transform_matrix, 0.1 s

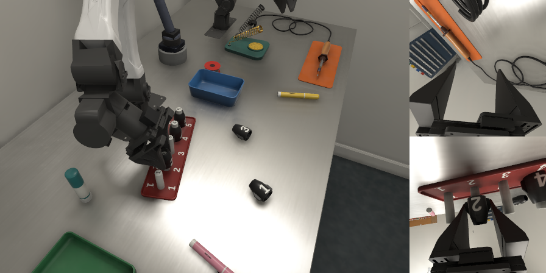R 224 -430 41, 69 22 -69, -29 96 1, 43. L 308 301 118, 63 -4 -77, -49 75 -45, 75. Camera 462 -732 528, -28 61 -74, 90 43 1
right matrix: -0.665 -0.289 0.689 0.224 -0.191 0.957 0.217 -0.430 -0.722 0.013 -0.692 0.041; gripper: 0.043
left matrix: -0.597 -0.494 0.632 0.308 -0.664 0.747 -0.044 0.301 -0.450 -0.446 -0.774 0.118; gripper: 0.075

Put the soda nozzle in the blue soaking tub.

right matrix: -0.658 -0.301 0.690 0.226 -0.207 0.954 0.219 -0.430 -0.724 0.001 -0.690 0.083; gripper: 0.039
